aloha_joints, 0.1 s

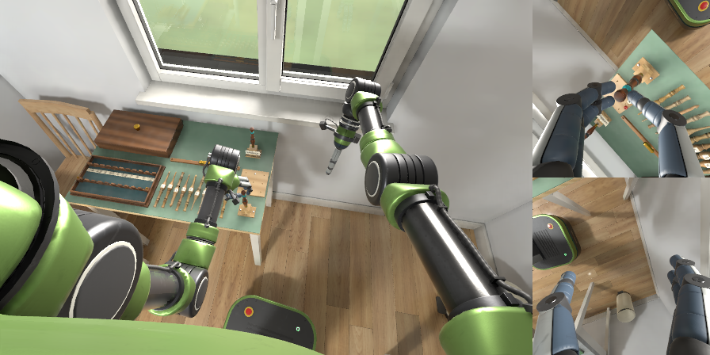R joints -13 55 26 14 -113 23, 680 -56 287, 9 1 -100, 99 -14 9, 126, tips 0 -75 146, 12 74 147, -12 74 147. L joints 5 0 98 -12 -106 -55, 485 231 188, 30 -32 -90, -61 66 -43, 16, tips 0 17 146, 12 -16 147, -12 -16 147. Torso joints 824. Camera 99 21 1034, 48 15 -86, 29 -96 0
[0.088, -0.004, 1.715, -0.205, -1.857, -0.951, 0.13, 0.000, 0.017, 0.146, 0.012, -0.016, 0.147, -0.012, -0.016, 0.147, -0.230, 0.968, 0.455, 0.251, -1.978, 0.399, 1.00, 0.000, -0.075, 0.146, 0.012, 0.074, 0.147, -0.012, 0.074, 0.147, 0.824]

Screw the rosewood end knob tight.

[0.037, -0.031, 1.742, -0.046, -1.961, -0.208, 0.13, 0.000, 0.017, 0.146, 0.012, -0.015, 0.147, -0.012, -0.016, 0.146, -0.230, 0.970, 0.452, 0.251, -1.976, 0.398, 1.00, 0.000, -0.075, 0.146, 0.012, 0.074, 0.147, -0.012, 0.074, 0.147, 0.825]
